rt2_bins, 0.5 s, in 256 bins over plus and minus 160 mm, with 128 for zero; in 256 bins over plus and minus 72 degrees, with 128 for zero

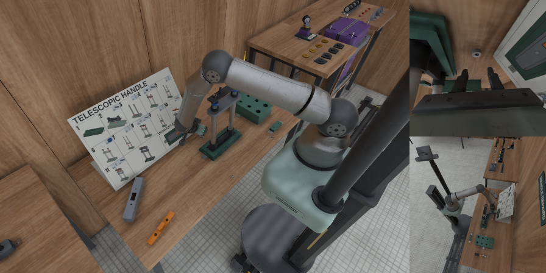R 565 42 740, 17 -65 -74, 97 25 0, 43. Base. Camera -45 653 1633, 46 -49 -74, -72 -69 0

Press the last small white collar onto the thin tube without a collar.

0 129 129 103 128 128 129 156 128 128 128
